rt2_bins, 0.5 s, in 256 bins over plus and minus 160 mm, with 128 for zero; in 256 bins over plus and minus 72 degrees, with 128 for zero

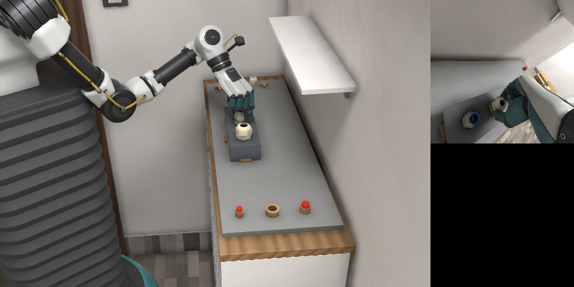R 495 -302 101, 1 0 -100, 13 -99 0, 15, tips 14 26 124, 15 68 125, 6 44 64, -9 40 58, -21 40 52. Base. Camera -263 -1285 796, 47 70 -54, 81 -58 -3

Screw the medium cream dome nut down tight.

0 128 127 128 128 128 191 195 127 114 130 127 142 131 128 128 129 128 128 129 128 127 129 128 128 128
